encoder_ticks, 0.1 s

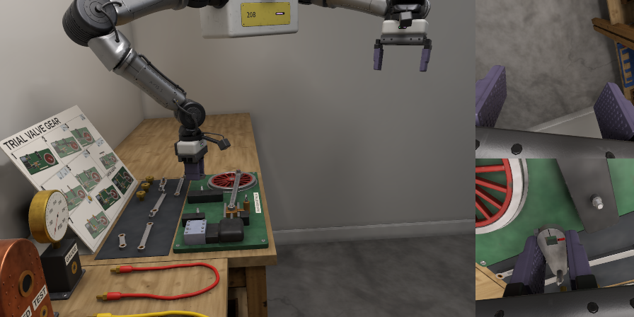R joints 55 73 -124 120 32 -45 -143, 206 -385 72, 0 0 -100, 63 -78 0, 25. L joints 71 15 -72 82 -107 91 -7, 573 6 344, 2 -15 -99, -94 -35 3, 94. Torso joints 745. Base. Camera 1132 -890 450, -78 55 -31, 59 80 -6
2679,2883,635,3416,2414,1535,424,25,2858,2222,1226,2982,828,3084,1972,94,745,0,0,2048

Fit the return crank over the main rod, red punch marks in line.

2695,2782,605,3455,2377,1452,289,0,2858,2221,1226,2982,828,3084,1972,94,745,0,0,2048
